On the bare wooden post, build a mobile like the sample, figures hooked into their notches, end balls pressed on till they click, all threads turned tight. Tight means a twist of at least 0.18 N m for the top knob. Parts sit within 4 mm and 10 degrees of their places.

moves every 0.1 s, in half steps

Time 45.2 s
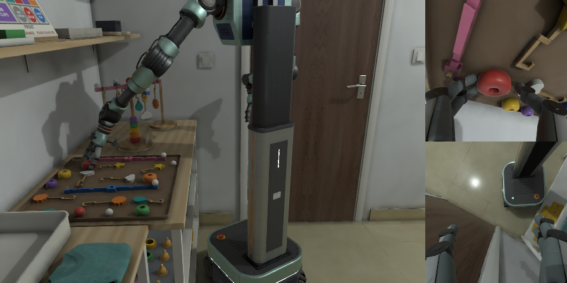C519 R565631737519595477414505449126t500425646i512574647m488574647e593557684 L364635579457587475551501414059t500538646i512461647m488463647e446530580

Lt500489500i500512500m500511500
Lt500497500i500502500m500502500
Lt500494498i500504499m500504499
Lt500490498i500507499m500507499
Lt500491498
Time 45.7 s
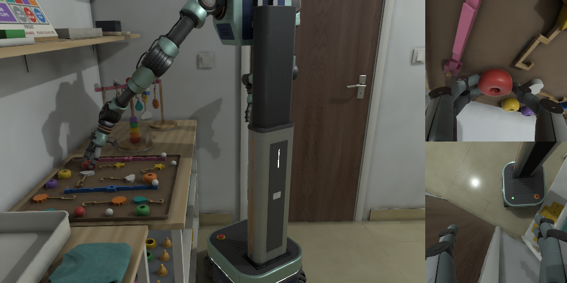C519 R565630737519595477414505449126t500425646i512574647m488574647e593557684 L364635579457587475551501414051t500534645i512465647m488466647e446530580

Lt500490498i500509499m500509499
L503494499
L501486498
L499468497
L499450496498500499500
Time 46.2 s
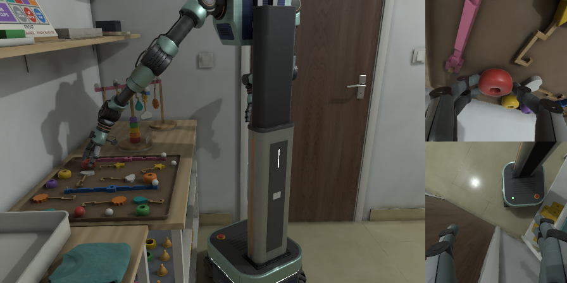C519 R564630737519595477414505449126t500425646i512574647m488574647e593557684 L364633578457587475551501414050t500534645i512465647m488467647e445527577

L508440488494500498500
L519440477489500494500
L536452453479504488500
L552466429467506484500
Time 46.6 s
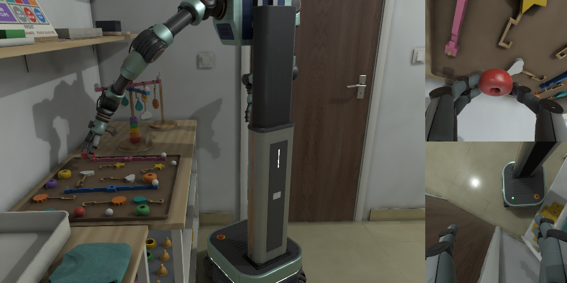C519 R565630737519595477414505449126t500425646i512574647m488574647e593557684 L367621573460586467550490414050t500534645i512466647m488467647e441513569

L570476416460508480500
L581478414457508477500
L591482422457510472500
L601482429460510469500
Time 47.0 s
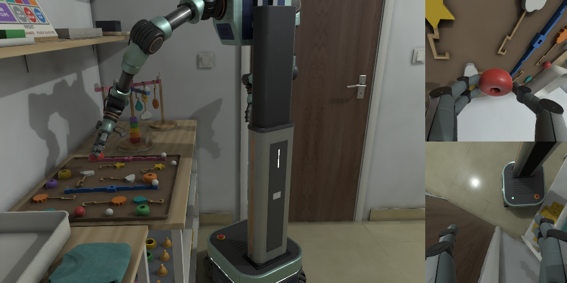C519 R565630737519595477414505449126t500425646i512574647m488574647e593557684 L384617555471578445539457419050t500534645i512466647m488467647e441506564

L611484444463510466500
L615486457468512465500
L624488472473512463500
L625490487477510462500
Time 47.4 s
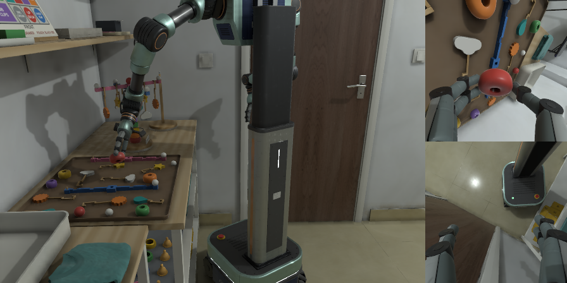C519 R565630737519595477414505449126t500425646i512574647m488574647e593557684 L409614545485569429517431430050t500534645i512465647m488467647e446504559

L624494503483510462500
L622496520489510460500
L616498537494510462500
L614500555501508462500
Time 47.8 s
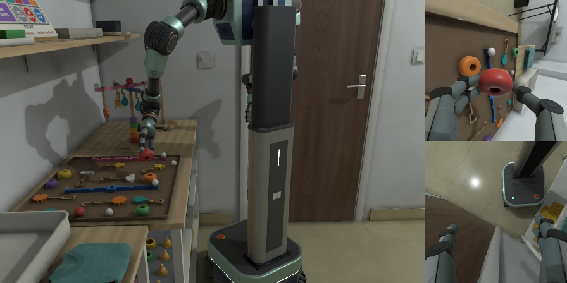C519 R565630737519595477414505449126t500425646i512574647m488574647e593557684 L435613548497565424491424436050t500534645i512465647m488467647e456508555

L605502571508508465500
L595504584514510467500
L583504597517510470500
L569504605520510473500
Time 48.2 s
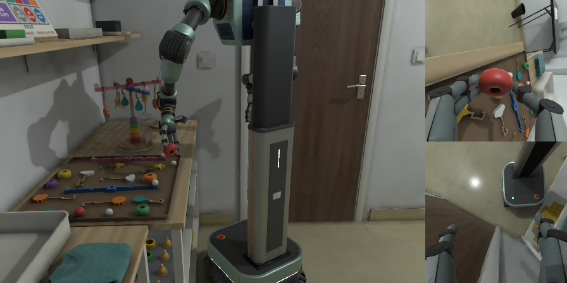C519 R565630737519595477414505449126t500425646i512574647m488574647e593557684 L455614566508570429468435431050t500534645i512465647m488467647e469517554

L555502610522510478500
L546502618526512481500
L534498620527512484500
L523494621528510487500
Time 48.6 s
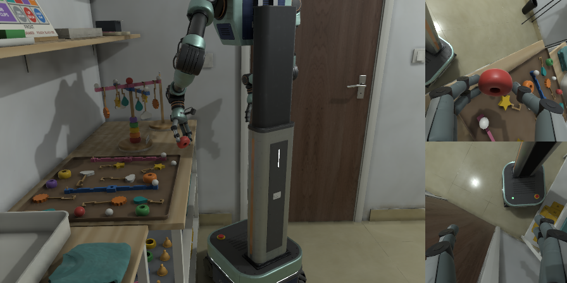C519 R565630737519595477414505449126t500425646i512574647m488574647e593557684 L465615591514580442454453424050t500534645i512465647m488467647e480528560

L516492624529512489500
L508490623529512491500
L500486621530512493500
L495482623531512496500
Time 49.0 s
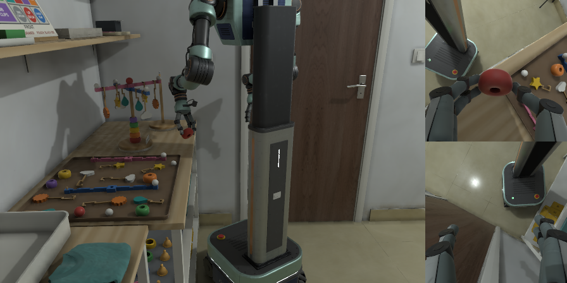C519 R565631737519595477414505449126t500425646i512574647m488574647e593557684 L466613618515590460444474421050t500534645i512466647m488467647e487540571

L490478619530512498500
L485472622530514500500
L480468618529514502500
L475464619528512504500
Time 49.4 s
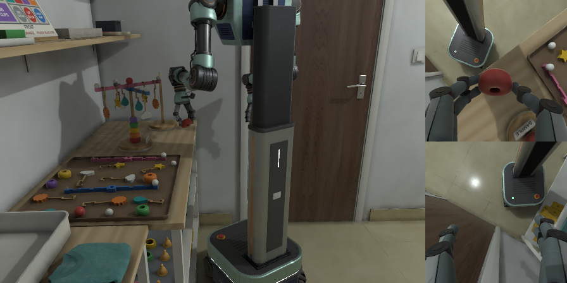C519 R565631737519595477414505449126t500425646i512574647m488574647e593557684 L463607645512597479436491423050t500534645i512466647m488467647e489549585

L471462613528512505500
L469458612527514507500
L468452610526514509500
L465448606526512511500
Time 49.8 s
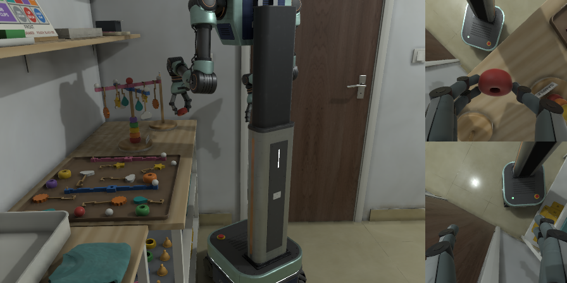C519 R565631737519595477414505449126t500425646i512574647m488574647e593557684 L456599670506600497429502429050t500534645i512466647m488467647e488555602

L462446601526510511500
L461440601525512513500
L457436597523512514500
L456434595523510514500
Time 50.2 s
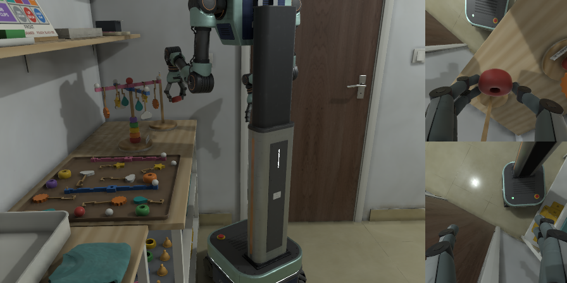C519 R565631737519595477414505449126t500425646i512574647m488574647e593557684 L447586692497599514423507437050t500534645i512466647m488467647e485557619

L456430590523510514500
L454424590522510516500
L451420585519510519500
L451418578517508519500
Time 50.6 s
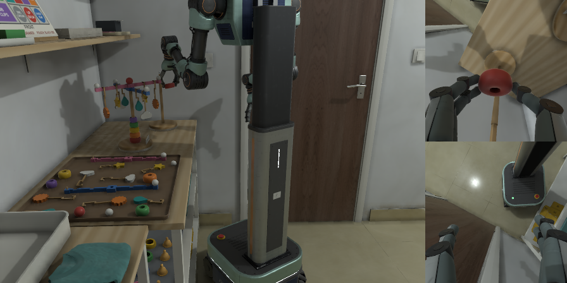C519 R565631737519595477414505449126t500425646i512574647m488574647e594557684 L436571712487595529418507444050t500534645i512466647m488467647e478555635

L451418574517506519500
L450416569517506519500
L457430557513506517500
L466448543510504514500
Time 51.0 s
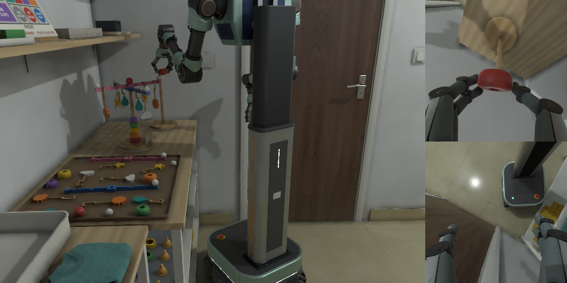C519 R565631737519595477414505449126t500425646i512574647m488574647e594557684 L426554727477589540414502448046t500531645i512463647m488472646e471550649

L479474524506502508500t500494499i500512498
L490494511503500503500t500493499i500513498m500504499
hold
L501500496502500501500t500492499
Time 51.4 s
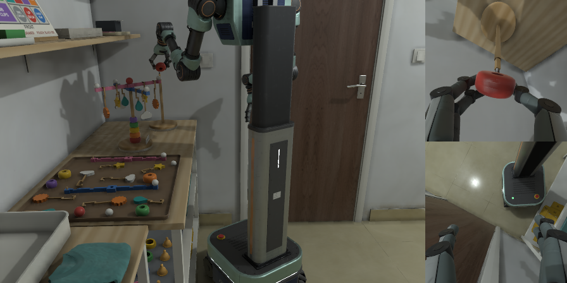C519 R565631737519595477414505449126t500425646i512574647m488574647e594557683 L422551731474587543414500449040t500529645i512467647m488477645e470548651

Li500511498
Lt500494499i500509498
Lt500496500i500507499m500498501
L501496498t500498500m500497501
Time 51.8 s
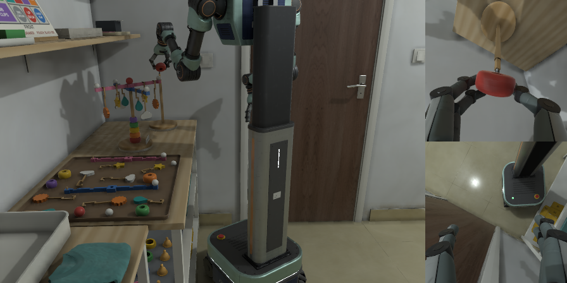C519 R565631737519595477414505449126t500425646i512574647m488574647e594557684 L422551731474586543414500449040t500529645i512467647m488477645e470548651

L503490497i500506500m500496501
L507480492502502501500t500498500i500505500
L514478484502508501500t500499500m500497501
L532502469503518503500
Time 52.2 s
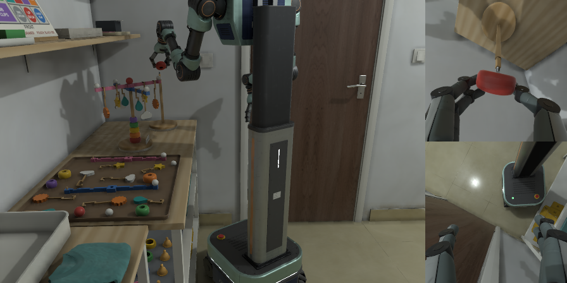C519 R565631737519595477414505449126t500425646i512574647m488574647e594557684 L424548729475586544413500451043t500531646i512467647m488474646e469548650

L549534458504530506500i500504499
L559572453506538508500t500498499
L559596457506538508500
L558612461506536506500
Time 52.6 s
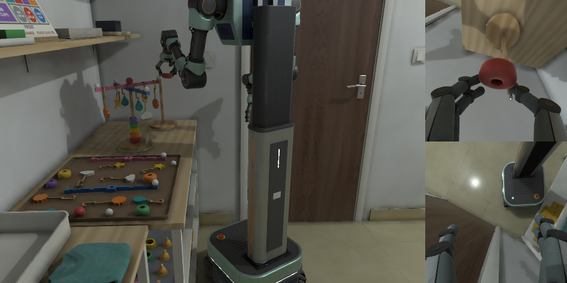C519 R565631737519595477414505449126t500425646i512574647m488574647e594557683 L435562721483583552404496474042t500530646i512469646m488473647e479556632

L554612466509534505500t500500499i500502500m500499500
L552616465509530503500t500501500
L543596468508522503500
L523546483m500499500
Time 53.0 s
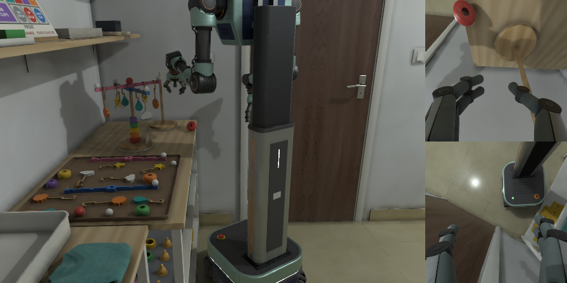C519 R565631737519595477414505449126t500425646i512574647m488574647e594557684 L446585714492580560400494495042t500530645i512471646m488472647e489557612

L506508494
hold
L500498500
hold
